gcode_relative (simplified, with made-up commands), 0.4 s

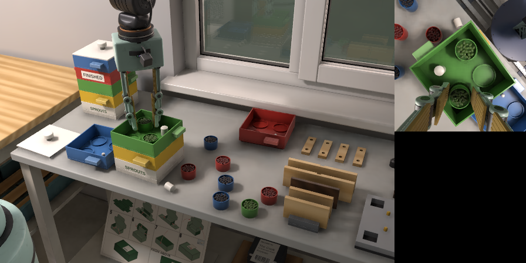R 559 -93 131, 0 1 -100, -66 75 1, 47. Base. Camera -321 -714 739, 76 39 -52, 44 -90 -3

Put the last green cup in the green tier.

G91 G1 X-1.0 Y-4.3 Z30.9 A0.0 B0.0 C-0.5 S46.6
